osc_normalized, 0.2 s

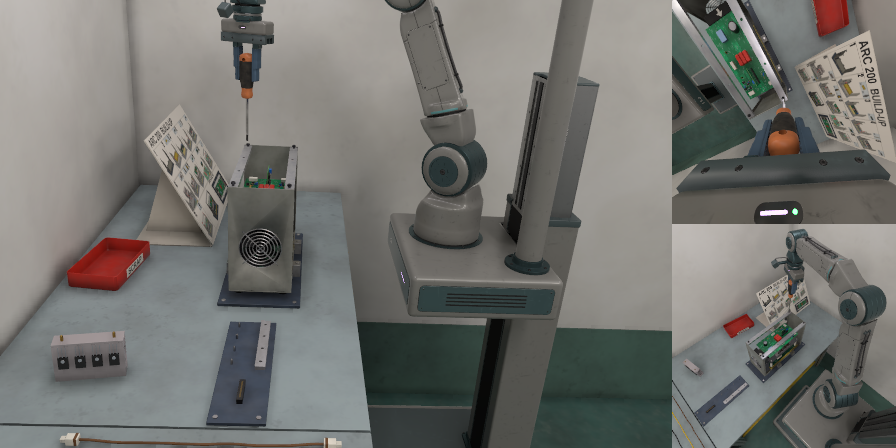R 521 -185 417, 0 0 -100, 92 -39 0, 31. Base. Camera 389 1250 639, -6 -92 -38, -100 4 6

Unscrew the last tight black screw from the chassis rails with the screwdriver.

[-0.002, -0.004, -0.002, 0.000, 0.000, -0.592, 0.61, 0.000, 0.000, 0.000]
